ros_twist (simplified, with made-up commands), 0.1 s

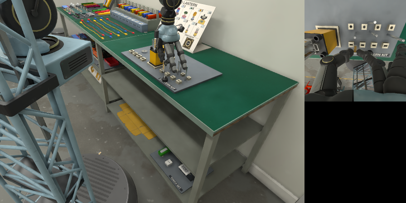R 517 -273 890, 2 3 -100, -60 -80 -4, 5, tips 0 -16 175, 30 119 162, 0 12 177, -30 119 162. Camera -335 -523 1288, 75 27 -60, 36 -93 2

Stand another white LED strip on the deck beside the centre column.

twist: {linear: {x: 0.003, y: 0.012, z: 0.050}, angular: {x: 0.00, y: 0.00, z: 0.00}}
gripper: {position: 0.000}
thumb: {thumb_x: 0.000, thumb_y: 0.000, thumb_z: 0.000}
index: {index_x: 0.000, index_y: -0.018, index_z: 0.016}
middle: {middle_x: 0.000, middle_y: 0.000, middle_z: 0.000}
ring: {ring_x: 0.000, ring_y: -0.019, ring_z: 0.017}
